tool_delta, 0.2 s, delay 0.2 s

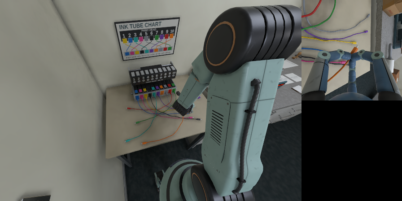R 264 596 432, 43 71 55, 90 -35 -25, 1, tips 0 -10 133, 5 3 131, -8 6 133. Base. Head -14 52. Camera 1556, 0 78 62, 100 0 0

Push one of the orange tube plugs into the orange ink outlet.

R524436508520517477499t500511492i489493491m514490488 B500500500
